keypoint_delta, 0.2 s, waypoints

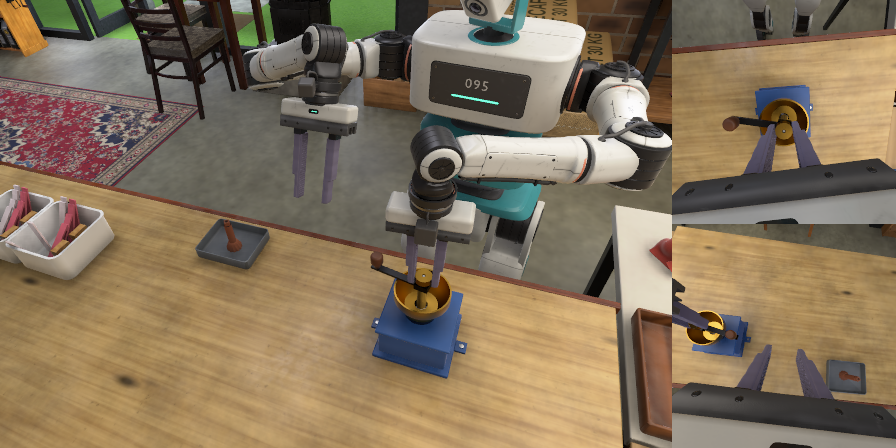R -82 536 651, -16 91 -39, -92 0 39, 46. L 110 623 512, 0 100 0, 95 0 -30, 30. Base. Camera 1695, -5 69 72, 100 7 0

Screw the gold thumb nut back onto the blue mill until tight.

R500500500500500500500500500 L501500500464500500532500500 B500500500
